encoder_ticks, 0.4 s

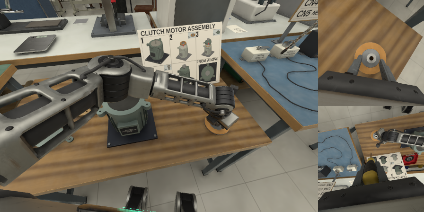R joints 134 54 -86 98 -68 111 -153, 393 -259 473, 29 3 -96, -36 93 -9, 29. L joints 77 -12 -104 71 -117 56 45, 425 -205 39, 28 -33 -90, -76 -65 0, 50. Torso joints 358. Base. Head 6 51. Camera 116 8 485, 63 7 -78, 11 -99 0
3572,2659,1069,3162,1269,3315,311,29,2928,1906,859,2859,720,2683,2560,50,358,0,0,2048,2118,2627

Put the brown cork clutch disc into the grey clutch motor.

3572,2659,1069,3162,1269,3315,311,0,2907,1886,851,2810,718,2663,2539,50,358,0,0,2048,2118,2627
